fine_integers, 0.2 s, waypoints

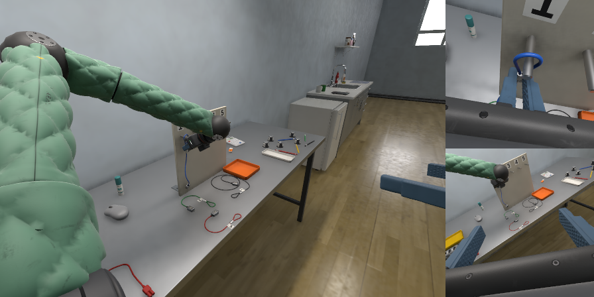R 525 71 1293, 33 91 -25, 93 -36 -6, 110. L 601 777 1099, -11 81 -58, 99 13 0, 10. Camera 125 71 1462, 64 66 -40, 72 -70 0
52482,7093,129277,-16979,-11096,-12636,11000,60111,77719,109855,-15215,-17326,-7864,1004

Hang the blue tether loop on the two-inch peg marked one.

52488,7074,129270,-16967,-11090,-12648,11000,60037,78595,109723,-15195,-17317,-7879,0
